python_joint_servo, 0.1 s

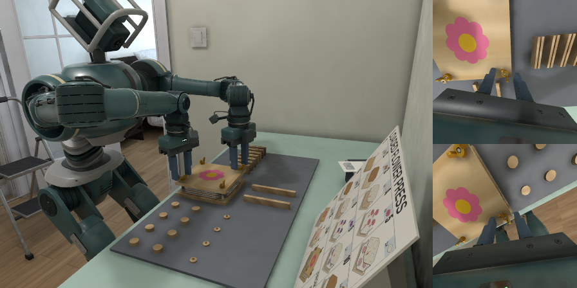R joints 103 30 -103 121 -83 79 -72, 346 -71 839, 0 0 -100, -32 -95 0, 39. L joints 82 22 -79 90 83 -97 50, 476 57 838, 0 0 -100, 31 95 0, 39. Torso joints 269. Base. Camera 818 -813 1232, -41 85 -33, 91 42 -4
right.servo_j([1.805, 0.517, -1.803, 2.113, -1.454, 1.370, -1.259])
right.gripper.move(0.039)
left.servo_j([1.437, 0.379, -1.387, 1.577, 1.445, -1.700, 0.864])
left.gripper.move(0.039)
torso.move(0.269)
base.move(0.000, 0.000, 0.000)

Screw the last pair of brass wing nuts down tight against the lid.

right.servo_j([1.805, 0.517, -1.803, 2.114, -1.455, 1.370, -1.260])
right.gripper.move(0.026)
left.servo_j([1.437, 0.378, -1.388, 1.577, 1.444, -1.700, 0.854])
left.gripper.move(0.026)
